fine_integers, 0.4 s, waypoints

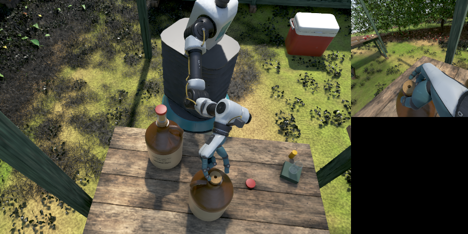R 588 -678 331, 66 -33 -67, -45 -90 -1, 35, tips 14 12 124, 14 80 125, 6 44 66, -10 42 58, -22 41 52. Base. Camera 693 -997 1125, -39 42 -82, 75 67 -1
58823,-67843,33101,26471,-6258,11730,3458,1449,1243,12422,1446,8020,12529,635,4382,6564,-978,4176,5778,-2150,4063,5232,0,0,0

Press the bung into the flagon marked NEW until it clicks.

59924,-65415,33087,26475,-6244,11723,3631,1456,1053,12420,1454,8272,12526,634,4351,7334,-981,4093,6312,-2163,3983,5729,2,0,1
